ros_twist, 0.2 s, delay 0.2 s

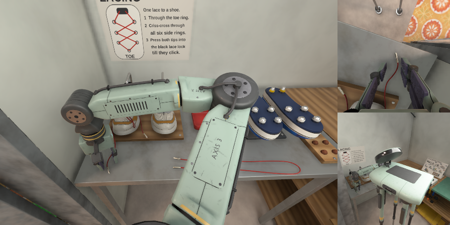R 575 97 36, 0 0 -100, -6 100 0, 36. Base. Head -17 41. Camera 237 -25 517, 72 -22 -66, -29 -96 0

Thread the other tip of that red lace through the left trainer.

twist: {linear: {x: 0.000, y: -0.002, z: -0.001}, angular: {x: -0.01, y: 0.00, z: -0.03}}
gripper: {position: 0.036}
cmd_vel: {linear: {x: 0.000, y: 0.000}, angular: {z: 0.00}}
head: {pan: 0.00, tilt: 0.00}
